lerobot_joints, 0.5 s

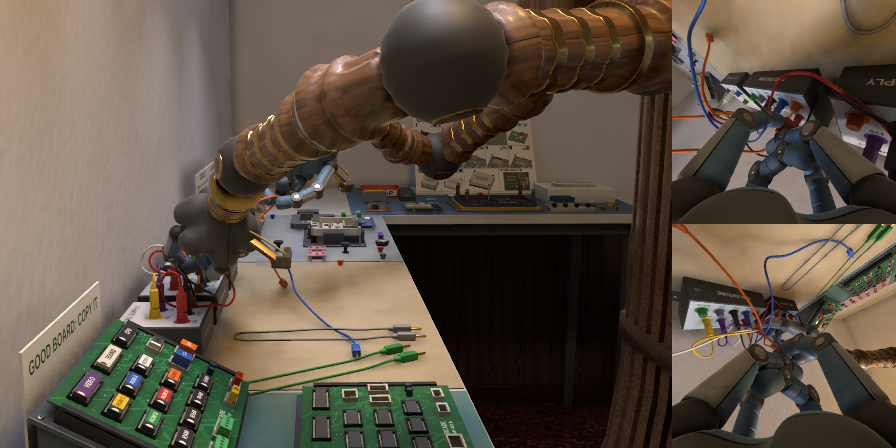R joints 75 61 -87 134 75 -58 -25, 601 -118 187, 41 70 -59, 0 64 77, 0, tips 0 21 146, 9 -1 173, 0 -24 103, -9 -1 173. L joints 41 89 -108 107 80 -22 0, 722 -42 95, 31 -71 -64, -21 60 -77, 0, tips 0 -20 147, 13 0 176, 0 25 106, -12 0 175. Torso joints 300. Base. Camera 581 1174 383, -6 -98 -18, -100 6 0
{"right_j1.pos": 74.5, "right_j2.pos": 61.3, "right_j3.pos": -86.5, "right_j4.pos": 134.0, "right_j5.pos": 75.1, "right_j6.pos": -57.8, "right_j7.pos": -24.6, "right_grip.pos": 0, "right_thumb_x.pos": 0.0, "right_thumb_y.pos": 21.4, "right_thumb_z.pos": 145.8, "right_index_x.pos": 9.5, "right_index_y.pos": -0.6, "right_index_z.pos": 173.2, "right_middle_x.pos": 0.0, "right_middle_y.pos": -23.9, "right_middle_z.pos": 103.4, "right_ring_x.pos": -9.3, "right_ring_y.pos": -0.6, "right_ring_z.pos": 173.4, "left_j1.pos": 41.2, "left_j2.pos": 88.6, "left_j3.pos": -108.3, "left_j4.pos": 107.4, "left_j5.pos": 80.4, "left_j6.pos": -22.5, "left_j7.pos": 0.3, "left_grip.pos": 0, "left_thumb_x.pos": 0.0, "left_thumb_y.pos": -20.4, "left_thumb_z.pos": 147.5, "left_index_x.pos": 13.1, "left_index_y.pos": 0.4, "left_index_z.pos": 175.9, "left_middle_x.pos": 0.0, "left_middle_y.pos": 24.6, "left_middle_z.pos": 106.2, "left_ring_x.pos": -12.4, "left_ring_y.pos": 0.0, "left_ring_z.pos": 174.8, "t1.pos": 299.8, "forward.pos": 0.0, "left.pos": 0.0, "turn_left.pos": 0.0}

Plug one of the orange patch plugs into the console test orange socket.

{"right_j1.pos": 74.6, "right_j2.pos": 61.3, "right_j3.pos": -86.5, "right_j4.pos": 134.0, "right_j5.pos": 75.2, "right_j6.pos": -57.8, "right_j7.pos": -24.6, "right_grip.pos": 0, "right_thumb_x.pos": 0.0, "right_thumb_y.pos": 24.7, "right_thumb_z.pos": 140.5, "right_index_x.pos": 1.7, "right_index_y.pos": 0.0, "right_index_z.pos": 168.3, "right_middle_x.pos": 0.0, "right_middle_y.pos": -24.3, "right_middle_z.pos": 108.2, "right_ring_x.pos": -1.3, "right_ring_y.pos": 0.1, "right_ring_z.pos": 168.4, "left_j1.pos": 41.1, "left_j2.pos": 88.2, "left_j3.pos": -108.6, "left_j4.pos": 107.1, "left_j5.pos": 80.2, "left_j6.pos": -22.4, "left_j7.pos": 0.1, "left_grip.pos": 0, "left_thumb_x.pos": 0.0, "left_thumb_y.pos": -26.0, "left_thumb_z.pos": 140.7, "left_index_x.pos": -5.8, "left_index_y.pos": -0.1, "left_index_z.pos": 163.5, "left_middle_x.pos": 0.0, "left_middle_y.pos": 25.4, "left_middle_z.pos": 113.6, "left_ring_x.pos": 5.2, "left_ring_y.pos": -0.1, "left_ring_z.pos": 163.4, "t1.pos": 299.8, "forward.pos": 0.1, "left.pos": -0.1, "turn_left.pos": 0.0}
